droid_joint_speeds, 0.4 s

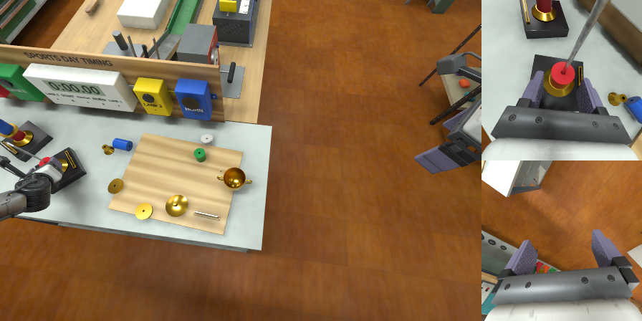R joints 95 67 -76 117 -81 100 3, 441 -329 1295, 6 6 -100, 75 -66 1, 94. L joints 55 80 -106 87 -10 -42 -47, 432 690 953, 63 56 -53, 68 -73 3, 58. Torso joints 498. Base. Camera 220 6 1625, 42 4 -91, 10 -99 0

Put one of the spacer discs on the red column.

[0.00, 0.00, 0.00, 0.00, 0.00, 0.00, 0.00, 0.00, -0.08, 0.19, 0.02, 0.80, 0.03, -0.50, -0.17, 0.13, 0.000, 0.000, 0.000, 0.000]
